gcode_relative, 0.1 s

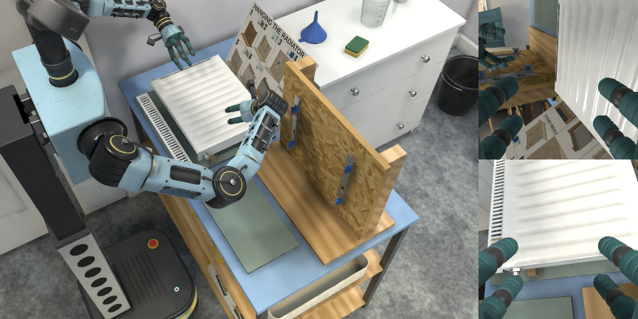R 517 -25 230, -10 67 -74, 97 -8 -21, 64, tips 18 -40 131, 19 40 131, -19 40 131, -19 -40 131. L 483 305 221, 8 -90 -44, -4 44 -90, 64, tips 19 40 131, 19 -40 131, -19 -40 131, -19 40 131. Base. Camera 3 -956 1415, 28 52 -80, 87 -50 -2

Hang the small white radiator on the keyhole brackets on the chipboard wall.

T1 G91 G1 X-1.0 Y4.7 Z-3.5 A1.5 B5.4 C-5.4 S64.5
T2 G91 G1 X0.0 Y0.0 Z0.0 A0.0 B0.0 C0.0 S63.8
